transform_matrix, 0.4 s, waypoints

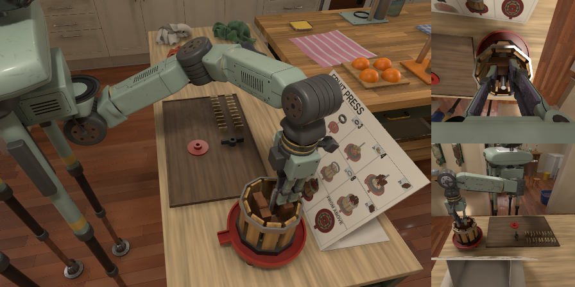R 589 -439 193, 1 0 -100, -18 -98 0, 22. Base. Camera 301 -699 702, 30 64 -71, 91 -42 0
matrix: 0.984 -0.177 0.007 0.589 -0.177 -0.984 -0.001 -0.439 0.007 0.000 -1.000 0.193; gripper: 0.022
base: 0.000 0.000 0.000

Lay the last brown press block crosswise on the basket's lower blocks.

matrix: 0.984 -0.177 0.006 0.589 -0.177 -0.984 -0.002 -0.439 0.006 0.001 -1.000 0.175; gripper: 0.000
